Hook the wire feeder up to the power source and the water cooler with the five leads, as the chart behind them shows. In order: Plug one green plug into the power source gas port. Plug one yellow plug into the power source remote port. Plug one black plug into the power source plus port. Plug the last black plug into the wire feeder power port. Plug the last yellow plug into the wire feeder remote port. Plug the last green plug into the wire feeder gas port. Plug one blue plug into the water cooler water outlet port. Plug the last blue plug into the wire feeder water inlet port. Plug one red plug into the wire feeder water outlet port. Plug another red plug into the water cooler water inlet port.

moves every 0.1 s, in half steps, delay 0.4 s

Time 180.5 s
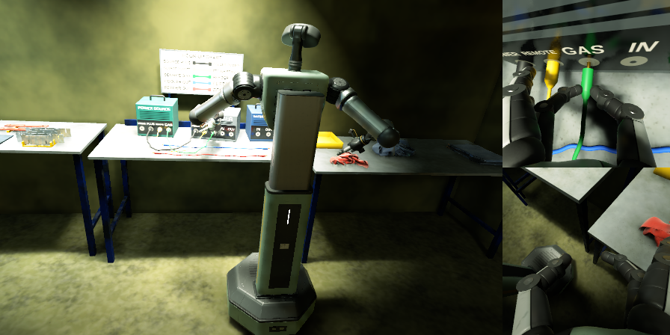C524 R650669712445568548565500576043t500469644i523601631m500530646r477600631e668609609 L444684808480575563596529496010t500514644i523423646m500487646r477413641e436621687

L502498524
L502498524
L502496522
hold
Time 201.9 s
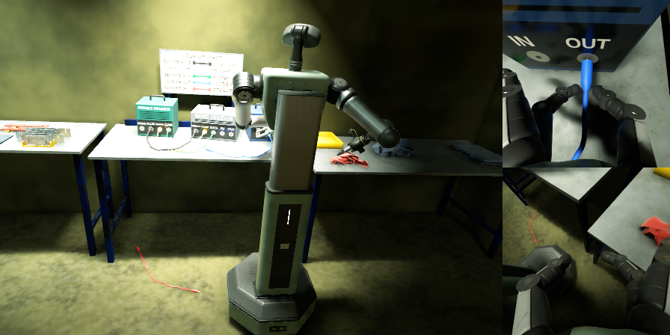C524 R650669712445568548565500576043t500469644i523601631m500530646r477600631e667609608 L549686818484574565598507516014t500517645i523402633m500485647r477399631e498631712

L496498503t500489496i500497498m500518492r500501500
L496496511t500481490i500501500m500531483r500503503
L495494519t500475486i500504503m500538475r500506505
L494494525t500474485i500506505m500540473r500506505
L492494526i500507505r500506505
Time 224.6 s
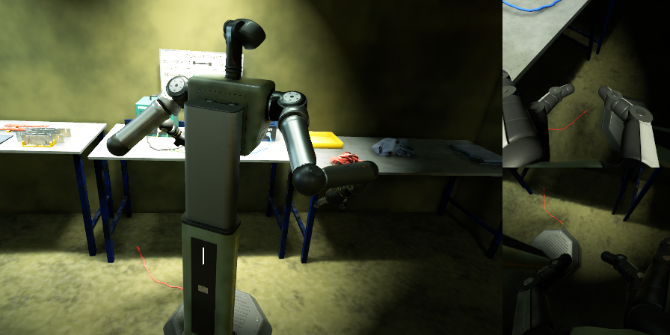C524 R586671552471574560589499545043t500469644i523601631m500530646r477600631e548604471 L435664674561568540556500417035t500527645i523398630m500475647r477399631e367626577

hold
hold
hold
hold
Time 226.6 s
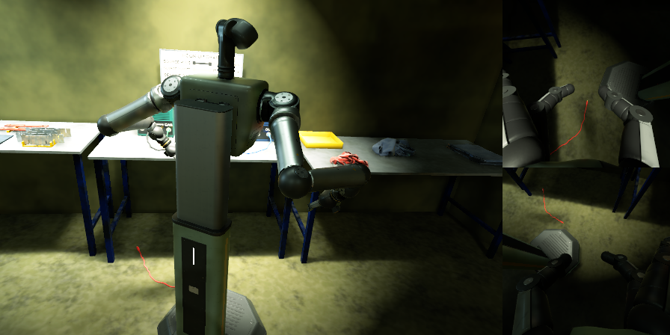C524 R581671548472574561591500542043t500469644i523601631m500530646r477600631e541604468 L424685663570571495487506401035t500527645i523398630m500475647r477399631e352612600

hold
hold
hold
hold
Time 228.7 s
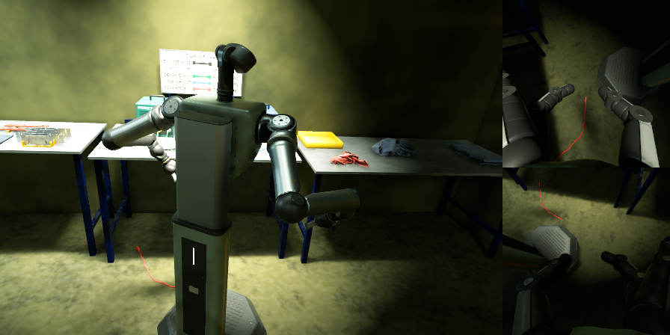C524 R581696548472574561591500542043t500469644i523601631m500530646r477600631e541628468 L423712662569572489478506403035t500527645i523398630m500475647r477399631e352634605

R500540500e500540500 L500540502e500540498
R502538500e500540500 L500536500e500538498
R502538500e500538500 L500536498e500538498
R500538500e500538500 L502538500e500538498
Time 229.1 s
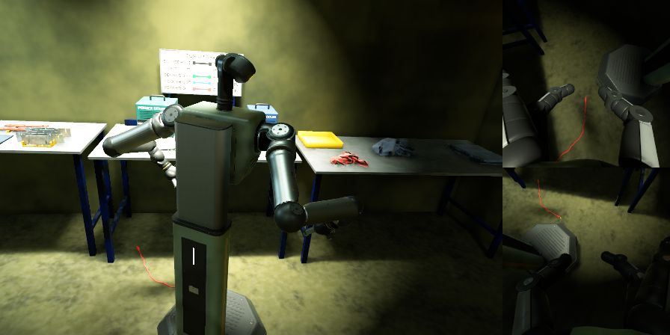C524 R581705548472574561591500542043t500469644i523601631m500530646r477600631e541637468 L423721662569572489478506403035t500527645i523398630m500475647r477399631e352643605

R500538500e500540500 L502538500e500540498
R500540500e500540500 L500540500e500540500
R500542500e500540500 L500542500e500540500
R500540500e500540500 L500540500e500540500
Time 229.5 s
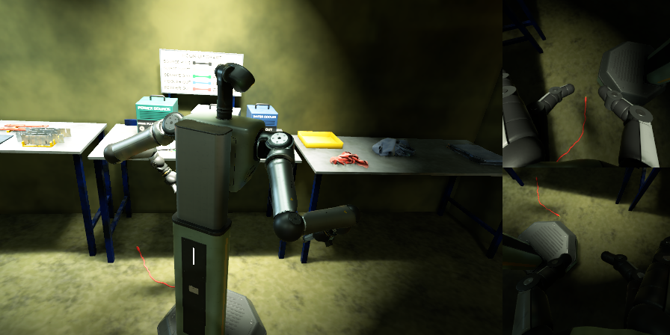C524 R581713548472574561591500542043t500469644i523601631m500530646r477600631e541644468 L423729662569572489478506403035t500527645i523398630m500475647r477399631e352649605

R502540500e500540500 L500538500e500540498
R502538500e500540500 L500538500e500538498
R500538500e500538500 L502538500e500538498
R500538500e500538500 L500536500e500538498
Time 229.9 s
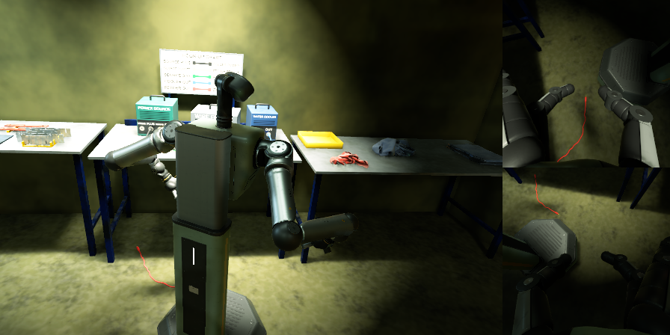C524 R581722548472574561591500542043t500469644i523601631m500530646r477600631e541652468 L423738662569572489478506403035t500527645i523398630m500475647r477399631e352658605

R500538500e500538500 L500536500e500538498
R500536500e500538500 L500536500e498538498
R500538500e500540500 L502540500e500540500
R502542500e500540500 L500542500e500540500
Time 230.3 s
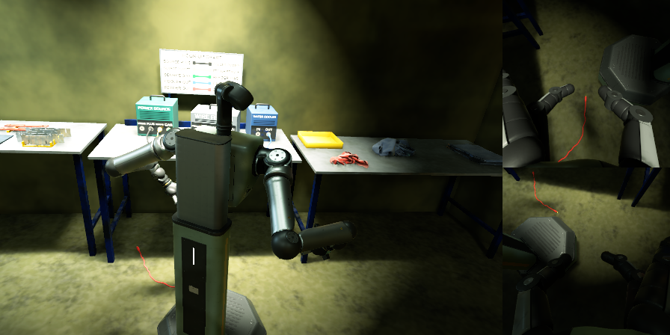C524 R581731548472574561591500542043t500469644i523601631m500530646r477600631e541663468 L423747662569572489478506403035t500527645i523398630m500475647r477399631e352669605

R502542500e500542500 L500542500e500540500
R500540500e500540500 L500538500e500540498
R500538500e500540500 L502538500e500540498
R500540500e500540500 L502540500e500540498
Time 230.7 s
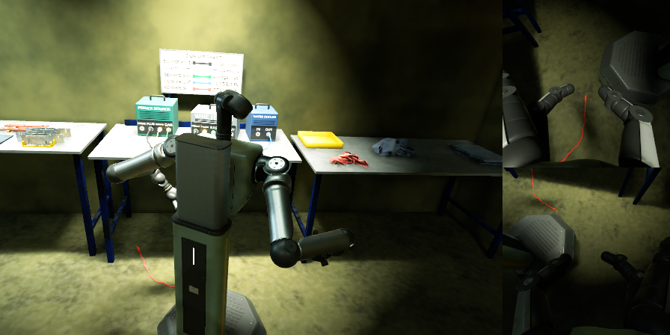C524 R581738548472574561591500542043t500469644i523601631m500530646r477600631e541670468 L423755662569572489478506403035t500527645i523398630m500475647r477399631e352675605

R500542500e500540500 L500540500e500540500
R500540500e500540500 L500540500e500540498
R500538500e500540500 L500538500e500540498
R500538500e500540500 L500538500e500540498
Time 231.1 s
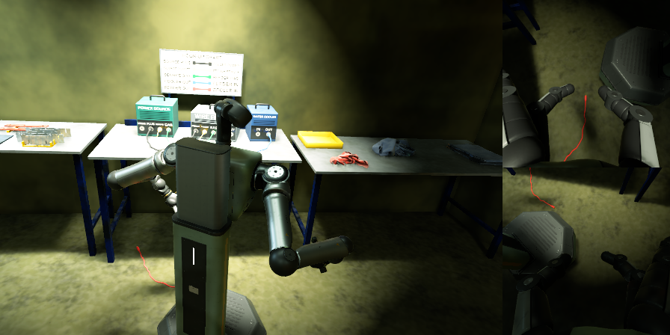C524 R581748548472574561591500542043t500469644i523601631m500530646r477600631e541681468 L423765662569572489478506403035t500527645i523398630m500475647r477399631e352686605

R502538498e500540500 L500538500e500538498
R502538498e500538500 L500536500e498538498
R500534500e500538498 L500532500e498538498
R500524502e500532498 L502524500e497532496
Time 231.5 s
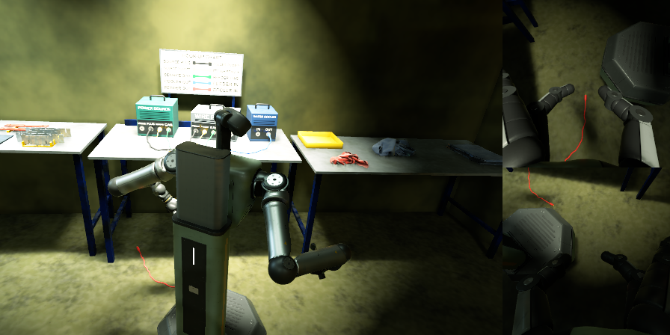C524 R581757548472574561591500542043t500469644i523601631m500530646r477600631e541689468 L423773662569572489478506403035t500527645i523398630m500475647r477399631e352695605

R500518500e500522500 L502518500e500522498
R502512500e500510500 L500510500e500512500
hold
R500502500 L500502500
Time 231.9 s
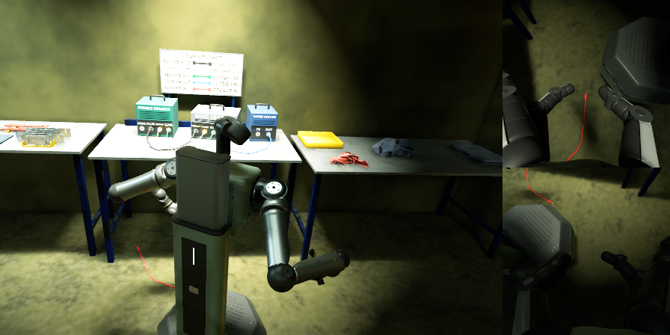C524 R581764548472574561591500542043t500469644i523601631m500530646r477600631e541697468 L423780662569572489478506403035t500527645i523398630m500475647r477399631e351703604

hold
hold
hold
R502502500 L500502500
R502506500e500508500 L500506500e500506498
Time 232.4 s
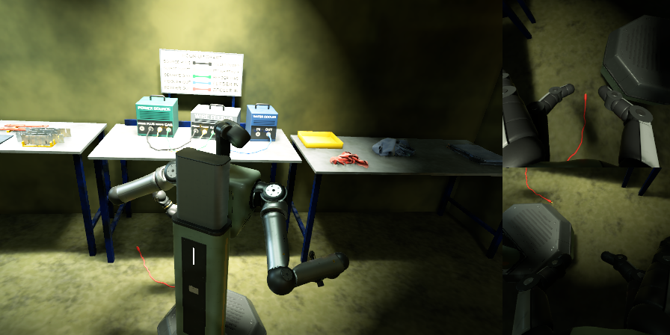C524 R581766548472574561591500542043t500469644i523601631m500530646r477600631e541699468 L423782662569572489478506403035t500527645i523398630m500475647r477399631e351705604

R500514500e500516500 L502512500e500514498
R500520500e498522500 L502520498e500520498
R500526500e500526500 L500526500e500526498
R500532500e500532500 L500532500e500532498
R500540500e500538500 L500538500e500538498
R500544500e500542500 L500544500e500542500
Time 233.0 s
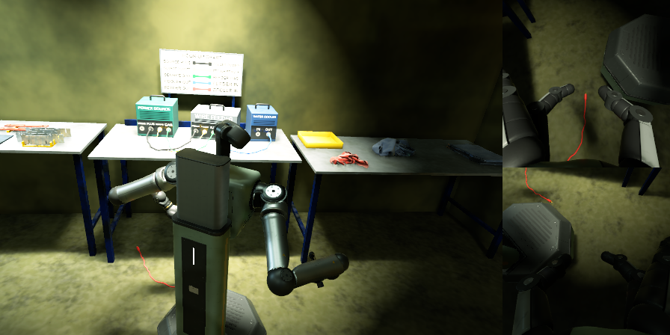C524 R581767548472574561591500542043t500469644i523601631m500530646r477600631e541700468 L423783662569572489478506403035t500527645i523398630m500475647r477399631e351706604

R502550500e500546502 L500550500e502546500
R502548500e500544502 L500546500e502542500
R500540500e500538500 L500540500e500538500
R498540500e500538500 L500540502e500538500
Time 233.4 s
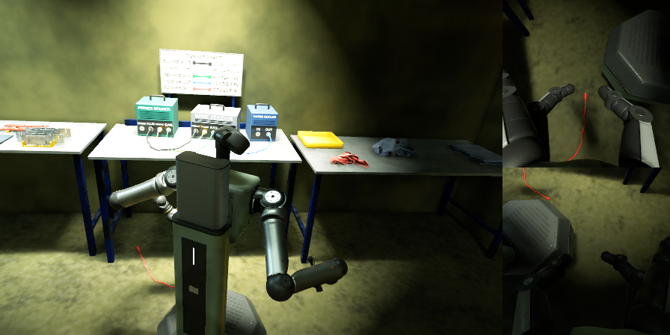C524 R581774548472574561591500542043t500469644i523601631m500530646r477600631e541707468 L423790662569572489478506403035t500527645i523398630m500475647r477399631e352713604

R500538500e500538500 L500538500e500538498
R500538500e500538500 L500536500e500538498
R500536500e500538500 L502536500e500538498
R500538500e500538500 L502540500e500538500
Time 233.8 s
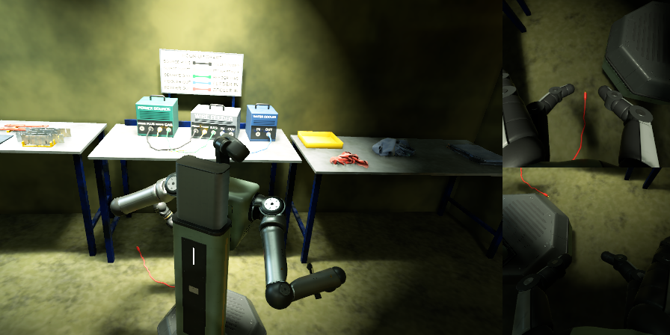C524 R581786548472574561591500542043t500469644i523601631m500530646r477600631e541719468 L423802662569572489478506403035t500527645i523398630m500475647r477399631e352725605

R500540500e500538500 L500538500e500538500
R500540500e500540500 L500536500e500538498
R500536500e500538500 L500536500e500538498
R500536500e500538500 L500538500e500538498
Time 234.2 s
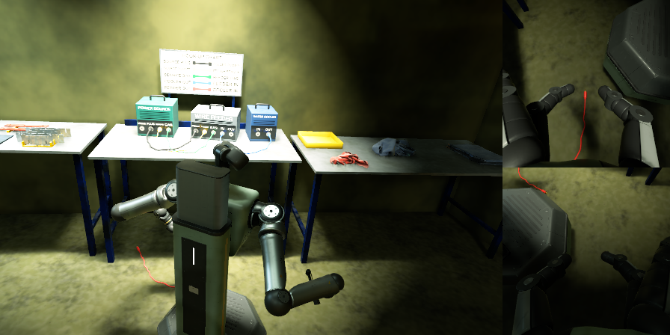C524 R581794548472574561591500542043t500469644i523601631m500530646r477600631e541727468 L423810662569572489478506403035t500527645i523398630m500475647r477399631e352733605

R500538498e500538500 L500538500e500538500
R500540498e500540500 L500538500e500538500
R500538500e500540500 L500538502e500538500
R502536502e500538500 L500538500e500538498
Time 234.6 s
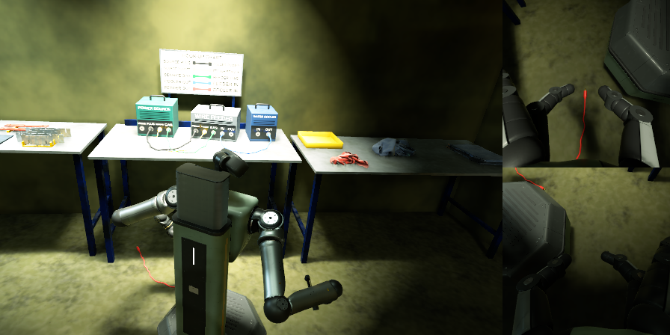C524 R581803548472574561591500542043t500469644i523601631m500530646r477600631e541736468 L423819662569572489478506403035t500527645i523398630m500475647r477399631e352742605

R502540500e500538500 L500538500e500540498
R500540500e500538500 L500538500e500538498
R500538500e500538500 L500538500e500538500
R500538500e500538500 L500538500e500538498
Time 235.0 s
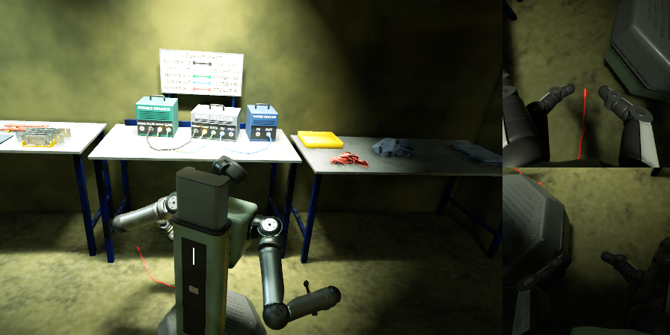C524 R581811548472574561591500542043t500469644i523601631m500530646r477600631e541744468 L423827662569572489478506403035t500527645i523398630m500475647r477399631e352750605

R500538500e500538500 L500538500e500538498
R500538500e500538500 L500536500e500538498
R500538500e500538500 L500536500e500538498
R500538500e500538500 L502538500e498538498
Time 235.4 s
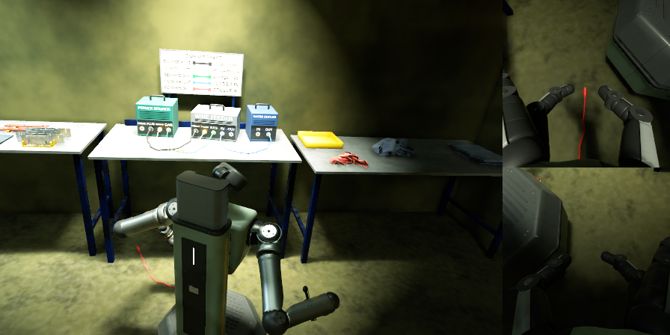C524 R581819548472574561591500542043t500469644i523601631m500530646r477600631e541751468 L423835662569572489478506403035t500527645i523398630m500475647r477399631e352756605

R500540500e500540500 L502540500e498540500
R500542500e500542500 L500542500e500542500
R500540500e500542500 L500540500e500542498
R500540500e500542500 L500540500e500542498
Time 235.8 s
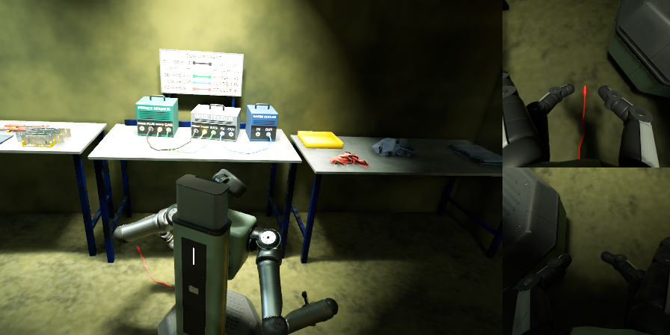C524 R581828548472574561591500542043t500469644i523601631m500530646r477600631e541761468 L423844662569572489478506403035t500527645i523398630m500475647r477399631e352767605

R500542500e500542500 L500542500e500542498
R500544500e500542500 L500542500e500542500
R502542500e500542500 L500540500e500542500
R502540500e500542500 L500540500e500540498
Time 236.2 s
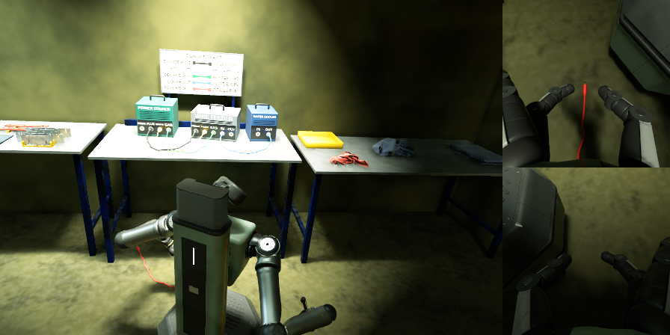C524 R581837548472574561591500542043t500469644i523601631m500530646r477600631e541770468 L423853662569572489478506403035t500527645i523398630m500475647r477399631e352776605

R500540500e500542500 L500540500e500540498
R500540500e498540500 L500540500e500540498
R500538500e500538500 L500538500e500538500
R500536500e500538500 L500536500e500538498
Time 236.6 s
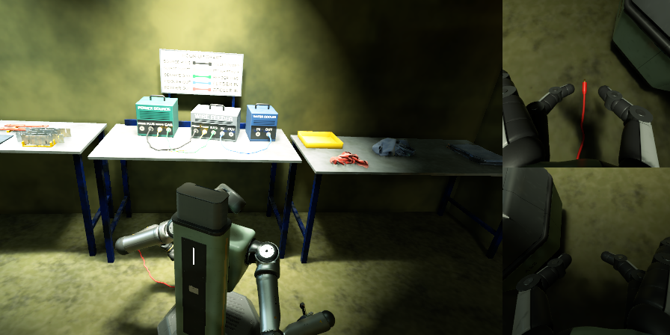C524 R581845548472574561591500542043t500469644i523601631m500530646r477600631e541777468 L423861662569572489478506403035t500527645i523398630m500475647r477399631e352783605

R500532500e500536498 L500532500e498538498
R500526500e500534498 L500526500e497534496
R500520500e500524498 L500518500e498524498
R500512500e500514500 L502512500e500514498
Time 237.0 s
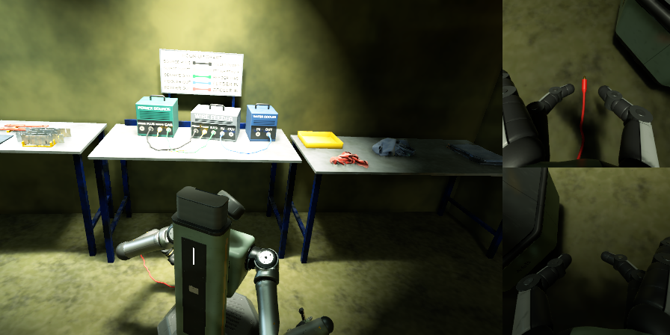C524 R581855548472574561591500542043t500469644i523601631m500530646r477600631e541788468 L423871662569572489478506403035t500527645i523398630m500475647r477399631e352794605

R500506500
L500502500
hold
hold
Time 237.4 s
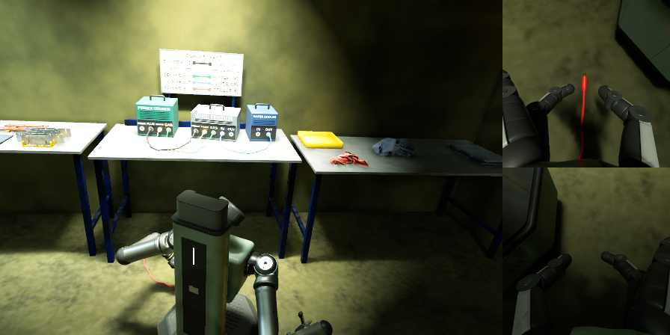C524 R581860548472574561591500542043t500469644i523601631m500530646r477600631e541793467 L423876662569572489478506403035t500527645i523398630m500475647r477399631e351800604

L500528500
L502558500
L502570500502500500500
L500564500
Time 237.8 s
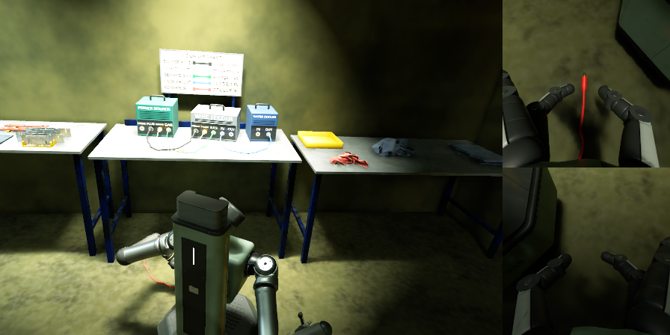C524 R581860548472574561591500542043t500469644i523601631m500530646r477600631e541794468 L423876662569572489478506403035t500527645i523398630m500475647r477399631e351800604

L500538502
L500512500
hold
hold
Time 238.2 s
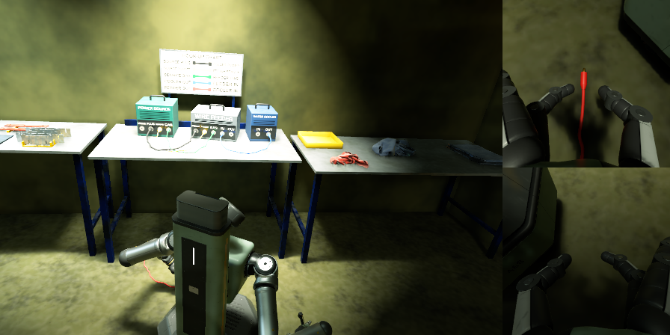C524 R581860548472574561591500542043t500469644i523601631m500530646r477600631e541794468 L423890662569571489478507403035t500527645i523398630m500475647r477399631e355805607

L520528501495498509500
L539554502492494513500
L541562503492494513500
L533560503492496513500
